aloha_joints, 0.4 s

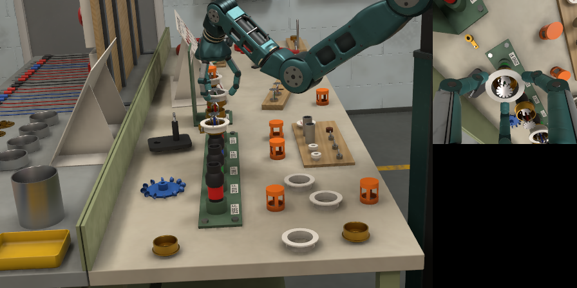R joints 69 47 83 -17 -94 -160, 249 -533 157, 0 0 -100, 11 99 0, 68, tips 0 -42 153, 37 21 152, -37 21 152. Torso joints 597. Base. Camera 1244 934 668, -52 -78 -35, -81 58 -7
[1.206, 0.822, 1.456, -0.301, -1.636, -2.786, 0.46, 0.000, -0.042, 0.153, 0.037, 0.021, 0.152, -0.037, 0.021, 0.152, 0.597, 0.000, 0.000, 0.000]

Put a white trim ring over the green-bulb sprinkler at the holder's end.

[1.206, 0.799, 1.445, -0.301, -1.602, -2.776, 0.36, 0.000, -0.036, 0.152, 0.030, 0.017, 0.151, -0.031, 0.017, 0.151, 0.597, 0.000, 0.000, 0.000]
